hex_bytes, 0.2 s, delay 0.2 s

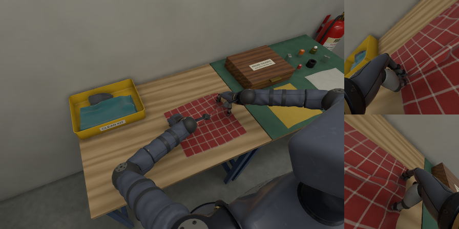R 274 860 675, -2 100 3, -41 -4 91, 83, tips 16 -4 124, 24 93 126, 6 95 126, -10 40 66, -21 39 59. L 25 861 539, -1 100 3, 41 3 -91, 0, tips 15 -27 123, 22 -42 123, 5 -41 122, -10 -43 56, -22 -42 51. Base. Camera 875, -1 81 59, 100 1 0

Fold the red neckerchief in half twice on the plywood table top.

8017DE8028008008000007FE82F817800800800800800800800800800800800800800800800800800800FFF800800800800800800800800800800800800800800800800800800
